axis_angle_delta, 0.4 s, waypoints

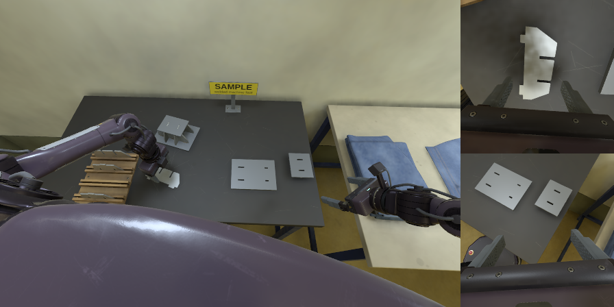R 430 -243 1017, 37 44 -82, 77 -64 0, 110. L 372 388 883, 0 0 -100, 100 -6 0, 80. Base. Camera 119 20 1625, 48 15 -87, 29 -96 0

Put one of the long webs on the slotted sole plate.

right position: 0.0 0.0 0.0
left position: 0.1 0.0 -5.1; rotation: 0.51 -0.64 0.57 0.3
base: 0.0 0.0 0.0
